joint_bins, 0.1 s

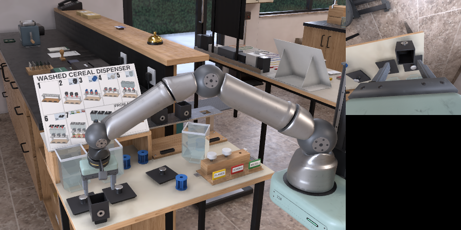R joints 34 58 22 65 -38 61 92, 646 -319 125, -3 -26 -97, 100 -9 0, 76. Torso joints 482. Base. Camera 922 714 809, -43 -82 -38, -88 47 0

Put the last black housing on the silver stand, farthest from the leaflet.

127 130 128 126 128 128 128 177 128 128 128 128
